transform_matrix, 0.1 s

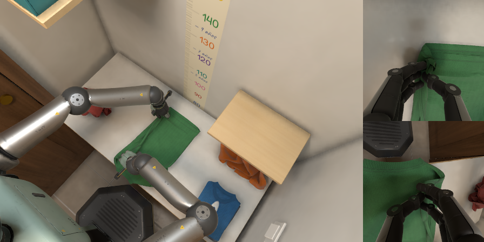R 389 50 45, 0 44 -90, -1 90 44, 0, tips 0 -6 144, 23 -5 144, 0 10 149, -23 -4 144. L 684 77 33, 9 -1 -100, -1 -100 1, 0, tips 0 5 143, 23 -3 144, 0 -12 147, -23 -4 145. Base. Camera 371 -287 1176, 28 21 -94, 62 -78 1
right matrix: -1.000 -0.007 -0.001 0.389 -0.007 0.898 0.441 0.050 -0.002 0.441 -0.898 0.045; gripper: 0.000; thumb: 0.000 -0.006 0.144; index: 0.023 -0.005 0.144; middle: 0.000 0.010 0.149; ring: -0.023 -0.004 0.144
left matrix: 0.996 -0.009 0.092 0.684 -0.008 -1.000 -0.007 0.077 0.092 0.007 -0.996 0.033; gripper: 0.000; thumb: 0.000 0.005 0.143; index: 0.023 -0.003 0.144; middle: 0.000 -0.012 0.147; ring: -0.023 -0.004 0.145
base: 0.000 0.000 0.000

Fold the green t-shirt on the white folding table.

right matrix: -1.000 -0.007 0.000 0.388 -0.006 0.886 0.463 0.041 -0.004 0.463 -0.886 0.044; thumb: 0.000 0.004 0.139; index: 0.023 -0.005 0.143; middle: 0.000 -0.003 0.144; ring: -0.023 -0.005 0.143
left matrix: 0.996 -0.009 0.093 0.685 -0.008 -1.000 -0.007 0.079 0.093 0.006 -0.996 0.030; thumb: 0.000 -0.001 0.139; middle: 0.000 -0.002 0.144; ring: -0.023 -0.004 0.144
